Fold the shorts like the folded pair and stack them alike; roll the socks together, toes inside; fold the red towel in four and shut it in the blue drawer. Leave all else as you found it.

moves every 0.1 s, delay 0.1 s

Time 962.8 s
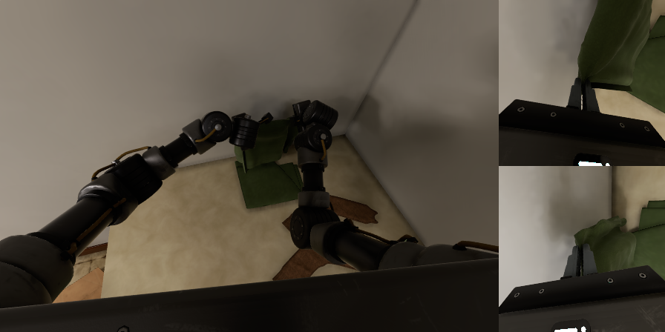C556 R541642399486570570524571434007e538631289 L492642384495570571528569433005e431604309 E495555

R495500512498502505500 L492499519499501508500
R497499508499501503500e500495507 L495499512499501505500
hold
hold
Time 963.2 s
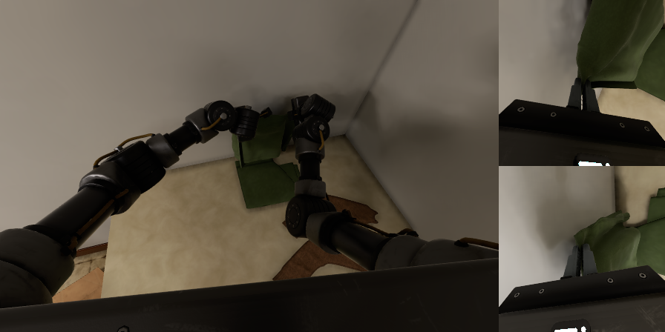C556 R539642404483571569518571432007e536627294 L490642392489571570520570432005e434598312 E495555

L500499499
hold
hold
hold
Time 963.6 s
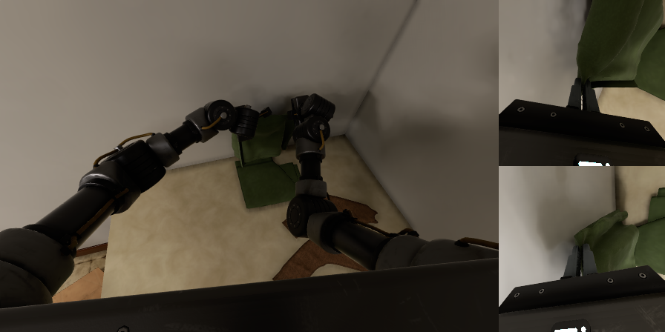C556 R539642404483571569517571432007e537627294 L489642392489571570520570432005e434598313 E495555

L500499499500500501500
hold
hold
hold
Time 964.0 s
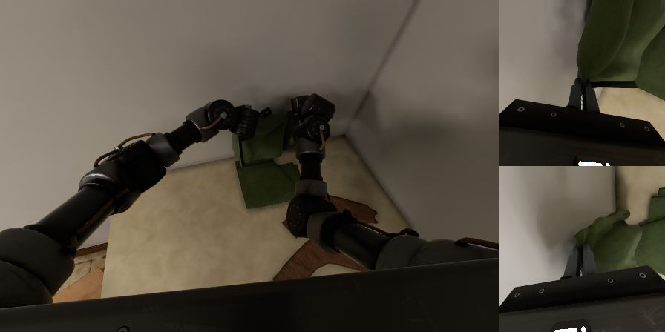C556 R539642404483571569517571432007e537627294 L489642392489571570519570432005e434598312 E495555

hold
hold
hold
hold
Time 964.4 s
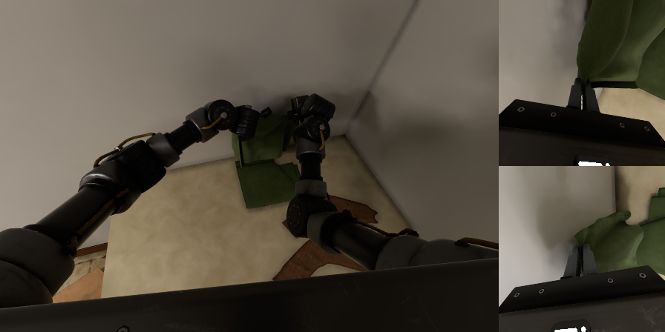C556 R539642404483571569517571432007e537627294 L489642392489571570519570432005e435598312 E495555

hold
hold
hold
hold
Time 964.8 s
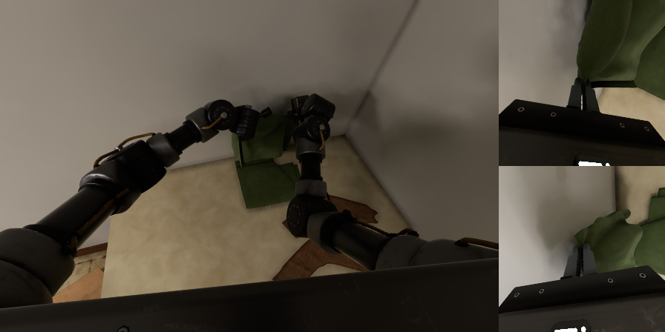C556 R539642404483571569517571432007e537627294 L489642392489571570519570432005e435598312 E495555

hold
hold
hold
hold
